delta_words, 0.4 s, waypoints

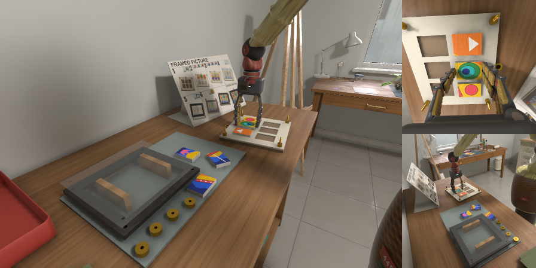R 189 334 793, 1 100 0, -89 1 45, 69. Base. Camera 1218, -1 44 90, 100 1 0

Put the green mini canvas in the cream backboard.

R down 6 tipaway 0 open 10 B500500500
